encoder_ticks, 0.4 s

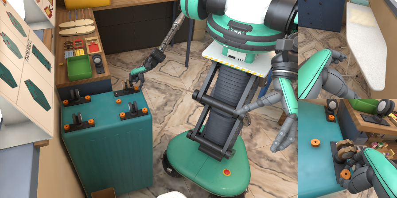R joints -58 27 16 125 -15 -50 104, 198 -436 732, 24 8 -97, 32 -95 0, 11, tips 18 28 124, 16 63 125, 7 44 68, -9 40 60, -21 39 54. L joints 70 66 -57 135 -136 96 -34, 483 210 1109, 59 -40 -70, -36 -91 21, 96, tips 15 12 123, 21 -106 124, 4 -106 125, -13 -107 122, -28 -104 102. Torso joints 300. Base. Camera 944 232 1568, -58 -45 -68, -60 80 -2
1387,2352,2227,3469,1881,1474,3230,11,18,28,124,16,63,125,7,44,68,-9,40,60,-21,39,54,2844,2794,1395,3586,497,3145,1657,96,15,12,123,21,-106,124,4,-106,125,-13,-107,122,-28,-104,102,300,0,0,2048

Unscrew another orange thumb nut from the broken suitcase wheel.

1655,2176,2180,3422,1786,1020,3454,16,16,25,125,16,66,125,7,44,68,-9,40,60,-21,39,54,2847,2788,1394,3584,496,3149,1657,96,15,12,123,21,-106,124,4,-106,125,-13,-107,122,-28,-104,102,299,0,0,2048
